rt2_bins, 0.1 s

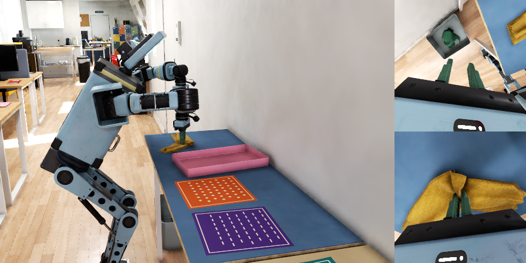R 409 -79 18, -1 -1 -100, -49 -87 1, 6. L 465 299 137, 0 0 -100, -70 -71 0, 36. Base. Camera 104 -1976 589, 19 95 -26, 98 -20 -1

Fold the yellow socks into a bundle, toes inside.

0 128 129 136 129 128 133 247 128 128 128 128 128 128 172 128 128 128
